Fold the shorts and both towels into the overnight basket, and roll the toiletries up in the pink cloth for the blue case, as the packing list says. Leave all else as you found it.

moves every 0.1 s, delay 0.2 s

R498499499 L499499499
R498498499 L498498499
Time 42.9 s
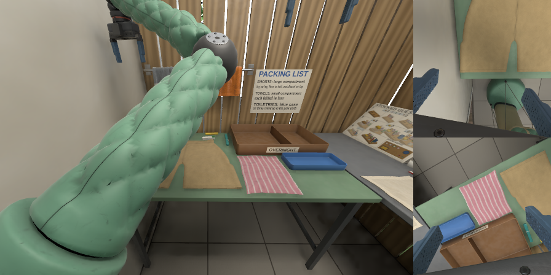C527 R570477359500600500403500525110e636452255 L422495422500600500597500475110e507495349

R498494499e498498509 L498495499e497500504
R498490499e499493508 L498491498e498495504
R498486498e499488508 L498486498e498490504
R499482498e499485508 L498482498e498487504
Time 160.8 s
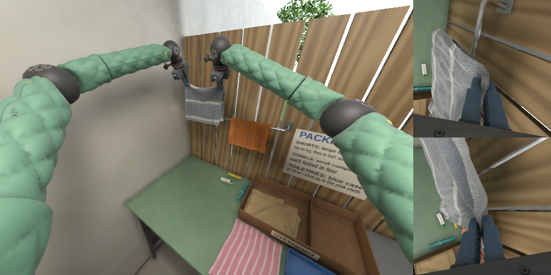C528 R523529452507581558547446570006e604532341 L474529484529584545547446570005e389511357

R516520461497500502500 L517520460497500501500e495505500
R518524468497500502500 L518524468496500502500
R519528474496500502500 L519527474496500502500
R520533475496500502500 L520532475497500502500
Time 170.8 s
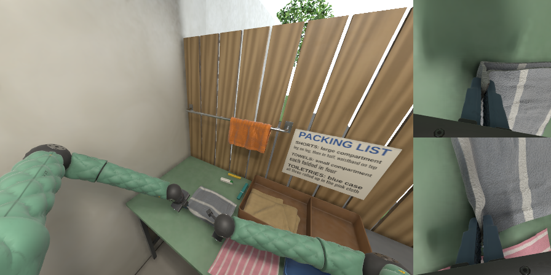C527 R521699364499590544552463577005e639640294 L471698397521593531552463577005e361573350

hold
R500499499500500500525 L500498499500500500525
hold
hold
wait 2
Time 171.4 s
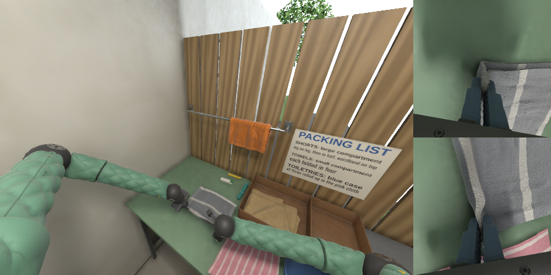C527 R521699363499590544552463577008e639640294 L471698398521593531552463577011e361573350

hold
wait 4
R497499493499500501500 L497500493499500501500
R493499488497500502504 L493501488498500502505e500504499
R491500486496500502500 L491500486497500503500e497504497
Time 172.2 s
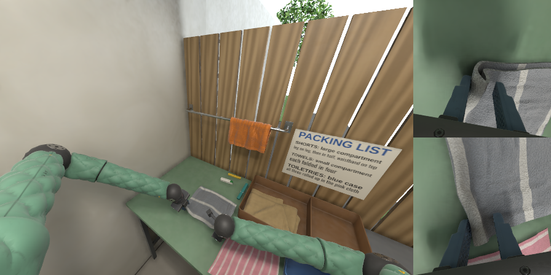C527 R521699363498590544552463577030e639640294 L471698397521593531552463577030e361573350

R492498487496500502508 L492498486496499503508
R495493489495500503500 L496493488495499503500
R499486492495500504503 L499486491494500504503
R502481494495500504500 L502481494494500504500
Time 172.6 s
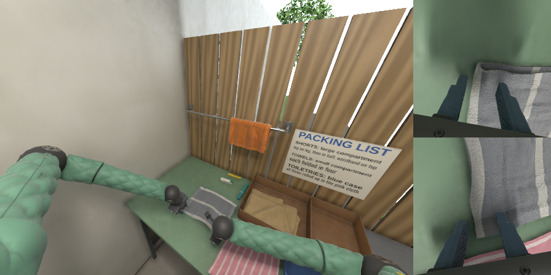C527 R518699358496592539553469579038e638642293 L468699392517595526553469579038e359574348

R504480495495500504500 L504479496495500504500
R505480497495500503500 L505480497496500503500e510488509
R506481500496500503503 L506481499496500503503e511488510
R507483502497500502500 L507483501496500503500e513490511
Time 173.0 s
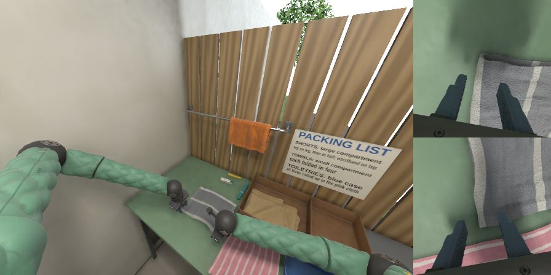C527 R518692356490594532555478581041e641640293 L468691390512598518554478581041e360569350

R508485503497500502500 L508485503497500502500
R508486503497500502500 L508486504498500502500
R508489503 L508489503498500502500
R505493501499500501500 L505493501
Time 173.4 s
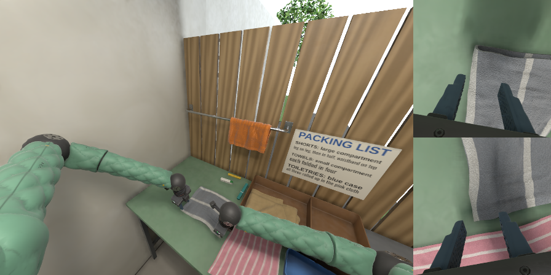C527 R521685357487595527556484582044e644636293 L471685391509599513555484582044e363564352

hold
hold
hold
R499498500499496499500 L507497504499504501500
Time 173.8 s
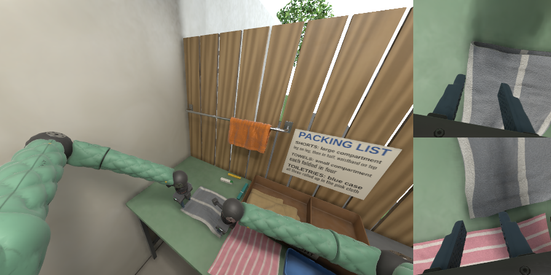C527 R523683358486596525556486582044e645634293 L472683392507599512555486582044e365563354

R497498501498492497503 L513496510499508501503
R496497501497490497500 L517495515499511501500
R496498501497489497504 L517495515499511502504
R495498501497488496500 L519494516499512502500e528496518
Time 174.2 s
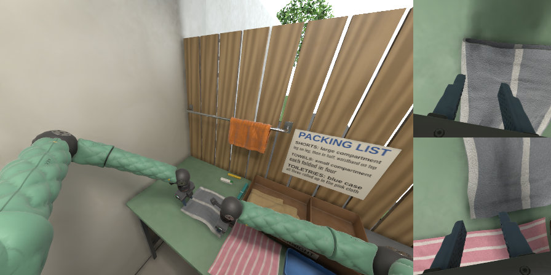C527 R522683359487597523549487586046e645633296 L476683395507599510561488578044e368562356

R494497502496487495500 L519495516498513502500
R493497502496486495500 L520496516498515503500
R493497503496485495504 L521496516499515503504
R491498503495484495500 L522496517499516503500
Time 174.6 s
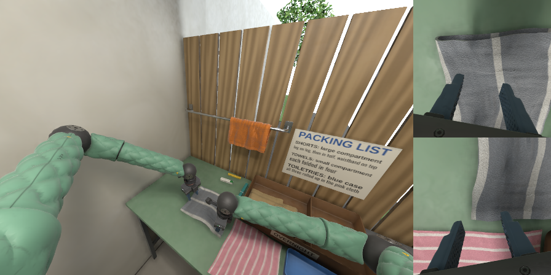C527 R519682360490598515532489594048e641629302 L483681403506600506575492565048e377560362

R492498504495484495500 L520497515498517503500
R491498504495484495500 L521498513498517503500
R491498505495483495503 L521498512498518502503e532502514
R489498505497482495500e480486522 L520499511498519502500e532504513
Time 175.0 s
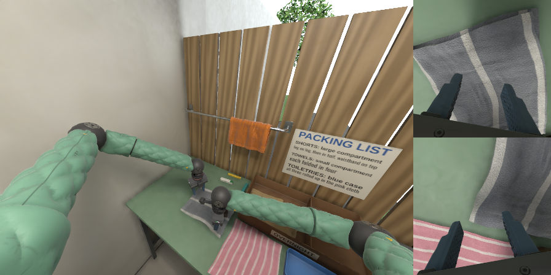C527 R515682361495600506508494600052e636624310 L492680410503600502589497545052e388559368

R490499506499482495500 L518499510499519502500
R489500508500482495500 L518500507500518501500
R489502509502481495500 L519503506501519500500
R488504510503481496500 L519504506501519500500
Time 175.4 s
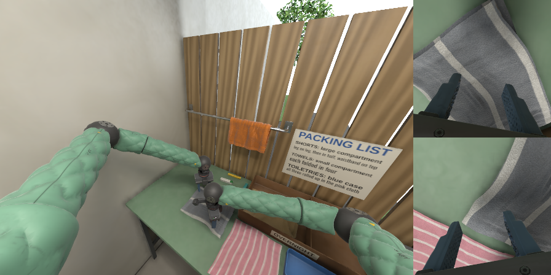C527 R511682364501600502482499598055e628619318 L500681415500600499598500519055e399559372

R488506511503481496503 L519506506500519500503
R488508512502482496500 L518508505500518500500
R489508512502482496500 L517509503500517500500
R489508512502483497500 L515510501501517500500
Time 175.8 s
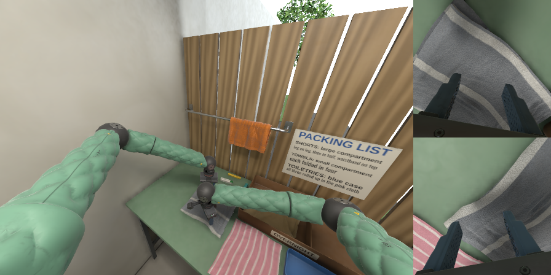C527 R505685369507600506455498589056e621614325 L508684418500600499600500491055e407562374

R489509511502484497500 L514510501501516500500e523511505
R490510511503485497500 L514510500500515500500e524512505
R490509510503486497500 L513510499500514500500e519515503
R491509510502487498500 L511511498500513500500
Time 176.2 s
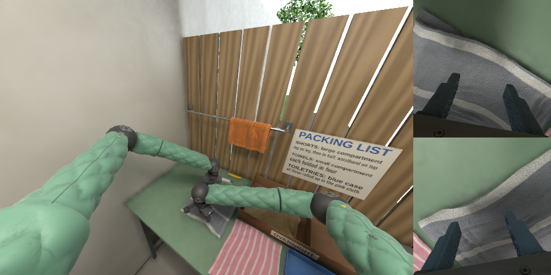C528 R501690375510599511434499575058e614612329 L514689419500600500594500467058e414566376

R491508510502488498500 L509510497501512500500
R492508508502489498500 L508509497501511500500
R493506507501490498500 L507507497500510500500
R496503504 L505503497
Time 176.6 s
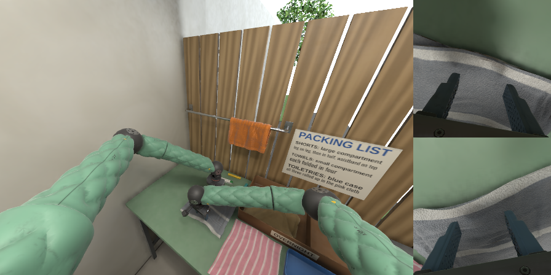C528 R496694379511598516421499561058e607610333 L518694418500600500587500450058e419569377

hold
hold
hold
hold
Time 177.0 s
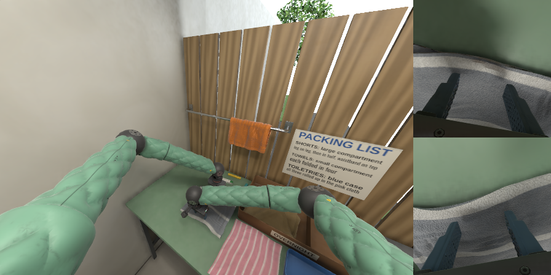C528 R495696381512598517417500556058e604609334 L520696418500600500583500444058e421571377

R501506499 L501506500
R502513499 L501513501501501500500
R502517499501500500500 L502517501
R502515499 L503514501
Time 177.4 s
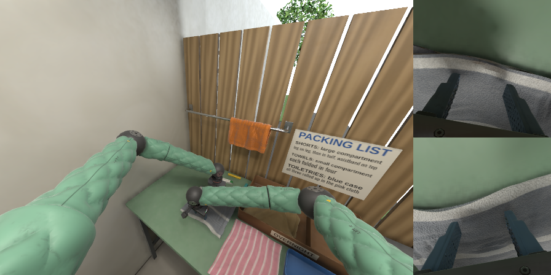C527 R495698381512598517417500556058e604610334 L520698418500600500583500444058e422572377

R502508499 L502508499
R501502499
L500501499
hold
